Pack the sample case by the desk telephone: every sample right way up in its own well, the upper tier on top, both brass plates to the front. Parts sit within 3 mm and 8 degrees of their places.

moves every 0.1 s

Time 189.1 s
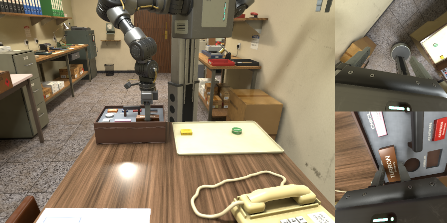C521 R481593469500600500495500600035e444480492 L705481566500600500421500439110e680408624

R501502500
hold
hold
hold
R500501500
R499503501
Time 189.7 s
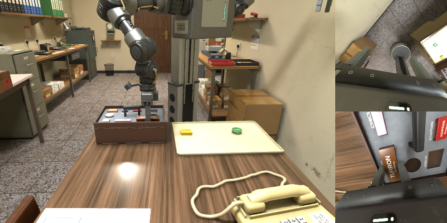C521 R481594468500600500495500600035e445480492 L705481566500600500421500439110e680408624

R499505501
R500505500
R500504500
R500502500
hold
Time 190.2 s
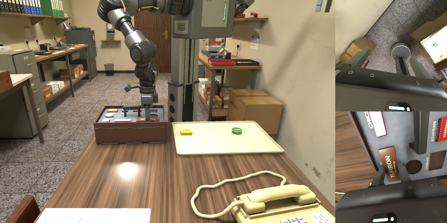C521 R481596469500600500495500600035e445481491 L705481566500600500421500439110e680408624

hold
R500500500500500500511
hold
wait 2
R500498500
R501489500
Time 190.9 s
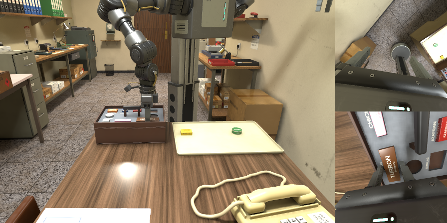C521 R481596469500600500495500600046e445481491 L705481566500600500421500439110e680408624

R503478501
R511468504
R522464507500500500506
R537476511
R547494513e527502477
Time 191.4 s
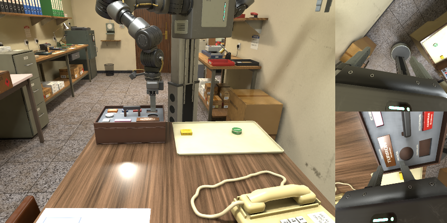C521 R489582471500600499495501600052e444478492 L705481566500600500421500439110e680408624

R551513514e538510471
R547526512500499500500e542516472
R541536513
R537539512
R535540512
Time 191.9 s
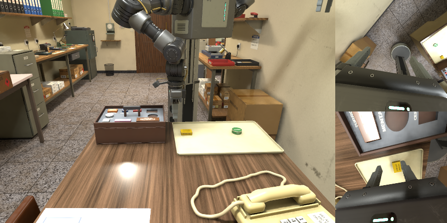C521 R512596477500600500494500600052e465487479 L705481566500600500421500439110e680408624

R533538511
R526530508
R517520505
R510511503
R505506502
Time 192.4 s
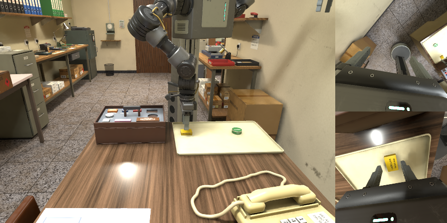C521 R523609481500600500494500600052e479497476 L705481566500600500421500439110e680408624

hold
hold
hold
hold
R501506500
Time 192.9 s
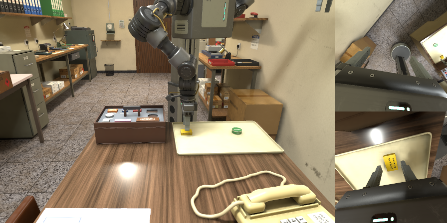C521 R524610481500600500494500600052e479498476 L705481566500600500421500439110e680408624

R500512500
R500514500500501500500
R500511500
R501508500
R500505501
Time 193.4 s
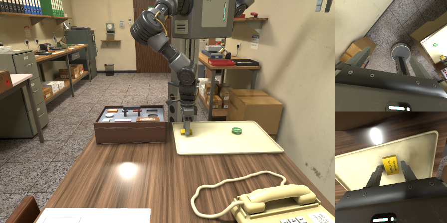C521 R524616481500600500495500600052e481501476 L705481566500600500421500439110e680408624

hold
hold
R500500500500500500475
hold
hold
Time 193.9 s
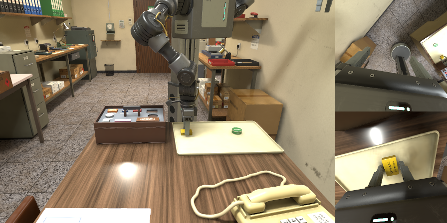C521 R524616481500600500495500600045e481502477 L705481566500600500421500439110e680408624

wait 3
R500500500500500500492
hold
hold
R500488500
R499475500
R498459500
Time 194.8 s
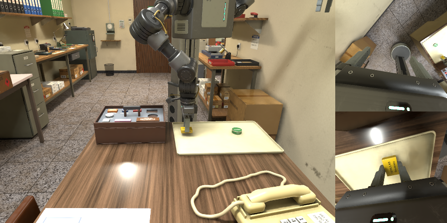C521 R524612481500600500495500600035e479499476 L705481566500600500421500439110e680408624

R496449503e484468497
R490444505
R483446507
R472454512
R461464517
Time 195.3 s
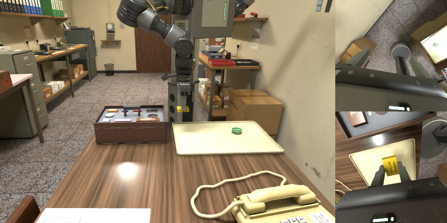C521 R519588483501600499495501600035e466483478 L705481566500600500421500439110e680408624

R451478521
R447488523
R445494524
R448496523
R458498518
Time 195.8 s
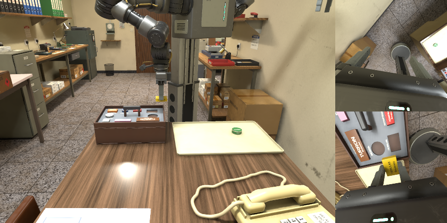C521 R492579495500600500495500600035e440476496 L705481566500600500421500439110e680408624

R470500513
R482500507
R491500504
R496500501
hold
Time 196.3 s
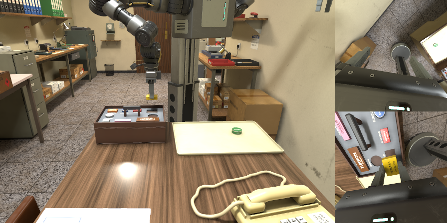C521 R483579499500600500495500600035e432474505 L705481566500600500421500439110e680408624

hold
hold
R500508500
R500517500
R500526500
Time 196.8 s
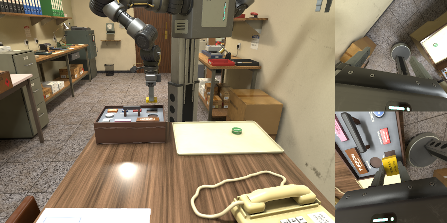C521 R483583499500600500495500600035e434475503 L705481566500600500421500439110e680408624

R500530500
R500526500
R500517500
R500510501
R500506501
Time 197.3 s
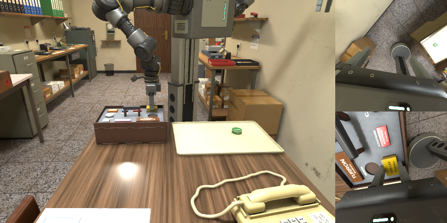C521 R483593499500600500495500600035e438479498 L705481566500600500421500439110e680408624

hold
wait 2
R500501500
R500503500
R500505501
R500506500500499500500
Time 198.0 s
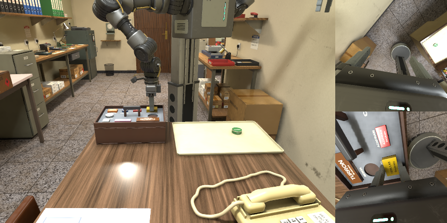C521 R483595499500600500495500600035e439479497 L705481566500600500421500439110e680408624

R500505500
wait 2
R500500500
hold
R500500500500500500511
hold
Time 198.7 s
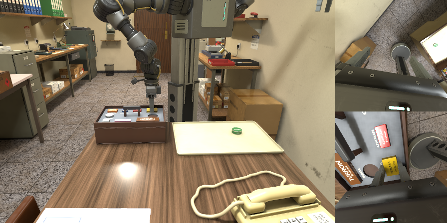C521 R483596499500600500494500600035e440480497 L705481566500600500421500439110e680408624

hold
hold
R500499500
R501491500
R504481500
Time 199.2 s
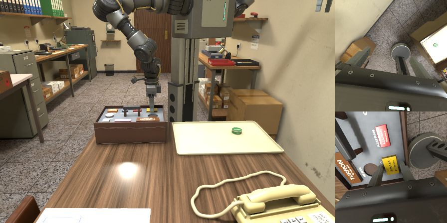C521 R483594499500600500494500600046e439480497 L705481566500600500421500439110e680408624

R519477497
R536481495500500500517
R550490493e538510466
R554500492e551514461
R556507491e557517462
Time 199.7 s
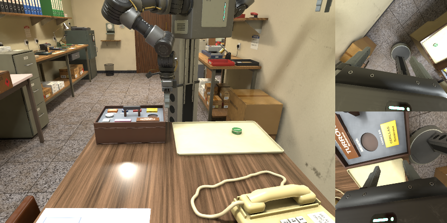C521 R504588496500600500494500600063e451482487 L705481566500600500421500439110e680408624

R554511493
R553512494
R553513494
R553514493
R554514493
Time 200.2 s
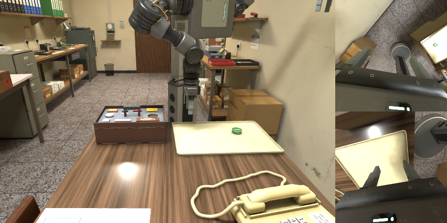C521 R531595492500600500494500600063e480491474 L705481566500600500421500439110e680408624

R554515493
R553515493500500500500e557512495
R553514493
R553513493
R553514493
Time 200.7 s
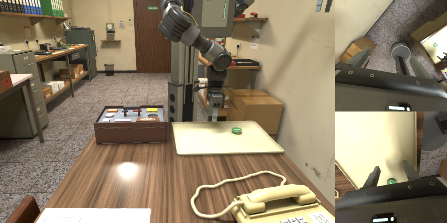C521 R558603488500600500494500600063e508498471 L705481566500600500421500439110e680408624

R553515493
R553514493
R550513493
R540510495
R527507497
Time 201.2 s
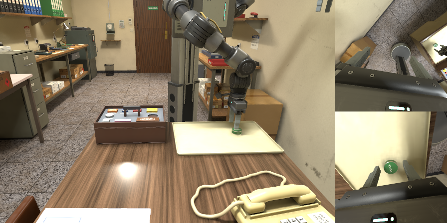C521 R582609485500600501494499600063e532504477 L705481566500600500421500439110e680408624

R516504498
R508502498
hold
R501500500
hold
hold
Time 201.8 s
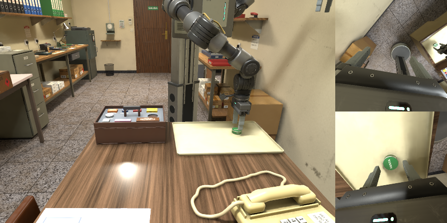C521 R586610485500600500494500600063e537505479 L705481566500600500421500439110e680408624

R500506500
R500512500
R500514500
R499512500
R499508500
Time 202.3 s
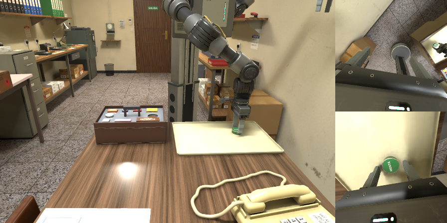C521 R586615485500600500494500600063e538508480 L705481566500600500421500439110e680408624

R500505500
hold
hold
hold
R500500500500500500475
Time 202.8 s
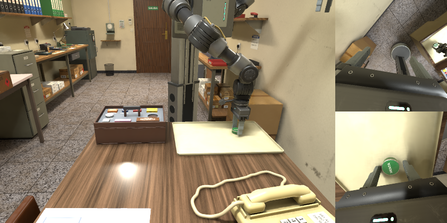C521 R586616485500600500494500600063e538509481 L705481566500600500421500439110e680408624

hold
hold
hold
hold
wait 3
R498490500
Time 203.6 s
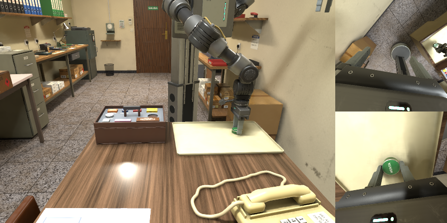C521 R586616485500600500494500600046e538509481 L705481566500600500421500439110e680408624

R493480500
R479474499
R464475500
R454476499
R449479499
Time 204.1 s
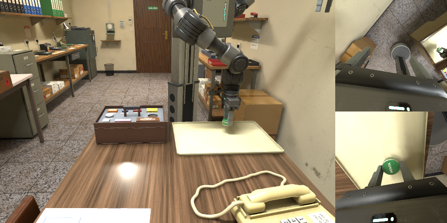C521 R570604484500600500494500600046e524501474 L705481566500600500421500439110e680408624

R447482499
R447483500e450482492
R448484500
R448484500
R447485500
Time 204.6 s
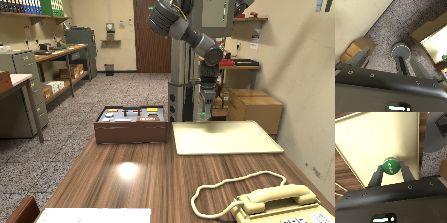C521 R544595484500600500494500600046e497492471 L705481566500600500421500439110e680408624

R447485500
R446485499
R447485499
R448485500
R448485500
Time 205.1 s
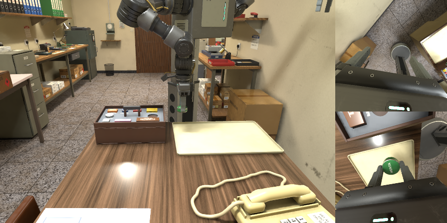C521 R516587484500600500494500600046e468484477 L705481566500600500421500439110e680408624

R447485500
R448485499
R448485499
R452486500
R462490500
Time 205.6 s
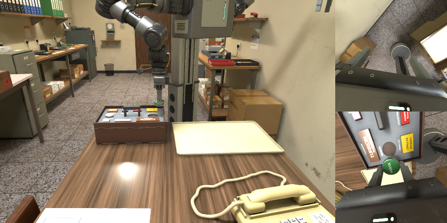C521 R493581484500600500494500600046e443477493 L705481566500600500421500439110e680408624

R475493500
R486496499
R493497499
hold
hold
hold
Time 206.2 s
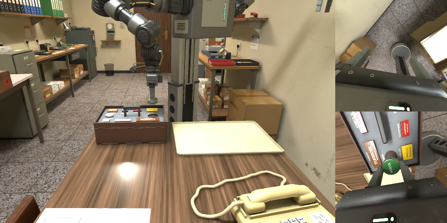C521 R485578484500600500494500600046e437475499 L705481566500600500421500439110e680408624

R500508501
R500518500
R500527500
R500530499
R500525500
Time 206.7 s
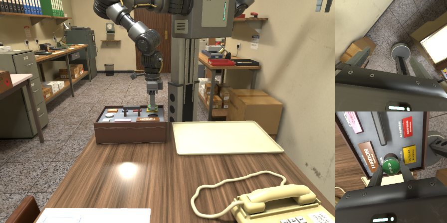C521 R485588484500600500494500600046e440478496 L705481566500600500421500439110e680408624

R500518500
R500510501
R500505501
hold
R500500500
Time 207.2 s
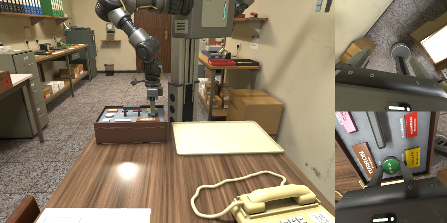C521 R485594484500600500494500600046e443480494 L705481566500600500421500439110e680408624

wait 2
R500501500
R500504500
R500506500
R500506500
R500504500
